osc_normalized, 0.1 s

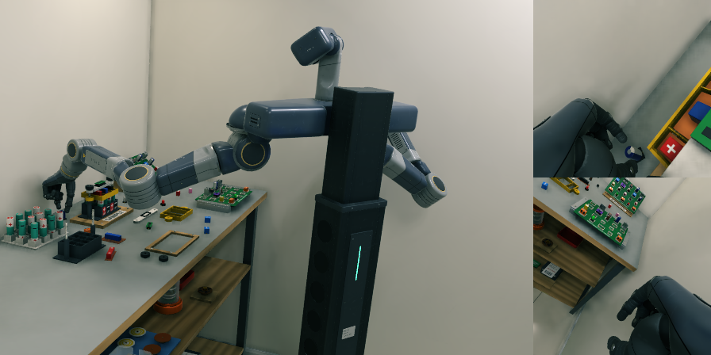R 296 -369 163, 0 0 -100, 82 57 0, 11, tips 14 28 124, 15 66 125, 7 43 74, -10 40 66, -21 39 60. L 554 572 42, 0 0 -100, -93 -36 0, 13, tips 15 -27 124, 15 -66 125, 6 -44 74, -10 -40 66, -21 -39 60. Base. Camera -1182 1041 650, 79 -56 -26, -56 -82 9

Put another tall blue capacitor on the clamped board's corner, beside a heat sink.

[0.000, 0.000, 0.000, 0.000, 0.000, 0.000, 0.76, 0.000, 0.000, 0.000, 0.000, 0.000, 0.000, 0.000, 0.000, 0.000, 0.000, 0.000, 0.000, 0.000, 0.000, 0.000, -0.002, -0.002, -0.029, 0.000, 0.000, 0.000, 0.72, 0.000, 0.000, 0.000, 0.000, 0.000, 0.000, 0.000, 0.000, 0.000, 0.000, 0.000, 0.000, 0.000, 0.000, 0.000, 0.000, 0.000, 0.000]
